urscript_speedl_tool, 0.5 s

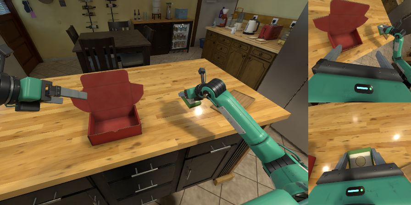R 182 437 624, -30 60 74, 92 -2 39, 73. L -254 248 325, 47 64 61, 88 -37 -29, 110. Base. Head -17 39. Camera 563, 0 63 78, 100 0 0

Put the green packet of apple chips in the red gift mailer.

speedl(in_tool([0.018, -0.243, 0.002, -0.04, 0.01, 0.04]), a=5) # right
rq_move(108) # right
speedl(in_tool([0.000, -0.001, 0.000, 0.00, 0.00, 0.00]), a=5) # left
rq_move(0) # left
set_base([0.000, 0.000, 0.000])
set_head([0.00, 0.00])
